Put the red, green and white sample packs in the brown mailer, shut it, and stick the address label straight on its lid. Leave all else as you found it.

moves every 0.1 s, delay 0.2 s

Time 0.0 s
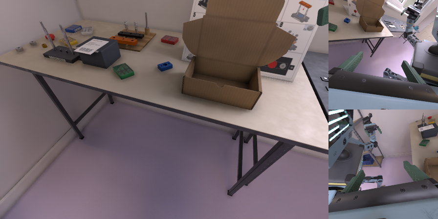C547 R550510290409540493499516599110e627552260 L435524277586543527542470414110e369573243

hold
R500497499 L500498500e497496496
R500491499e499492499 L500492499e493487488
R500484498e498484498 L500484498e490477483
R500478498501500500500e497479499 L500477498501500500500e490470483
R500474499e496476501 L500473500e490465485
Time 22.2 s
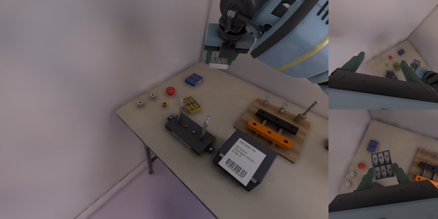C547 R541558360509586550598500482055e591544290 L475506348498574567600500503101e416507288

R488456474e503451492
R490457475e502452490
R492465479e500459490
R494477485e499472492
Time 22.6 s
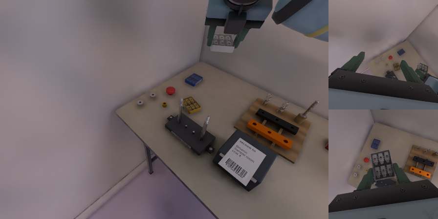C547 R535536347509586550598500482055e593520287 L475506348498574567600500503101e416507288

R496487493e499484495
hold
hold
hold
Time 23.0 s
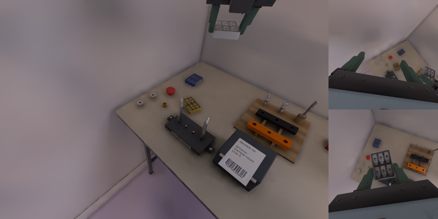C547 R534530343510587549598499482055e593512285 L475507348498574567600500503101e416507288

hold
B497498495
B494493485
B489488474
B485484464
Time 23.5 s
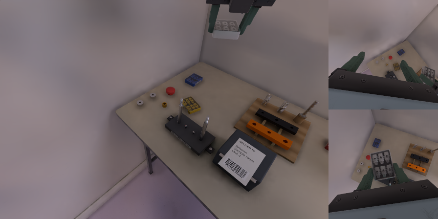C547 R534530343510587549598499482055e594512283 L475507348498574567600500503101e418507288

B481480455
B477477446
B473474438
B471471432
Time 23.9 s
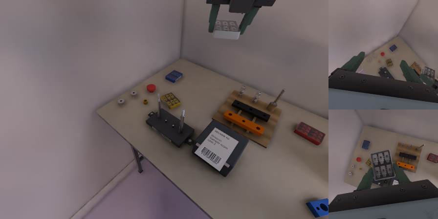C547 R534530343510587549598499482055e596512281 L475507348498574567600500503101e420507288

B469469427
B467467423
R500499499 B466467421
B465466420
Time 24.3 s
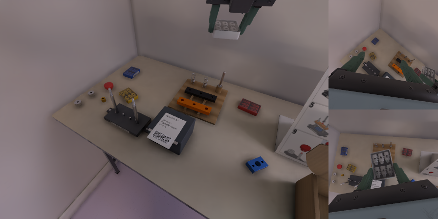C547 R534530343509587549598500482055e597512280 L475507348498574567600500503101e421507288

B465467421
B466467422
B468469425
B471471432
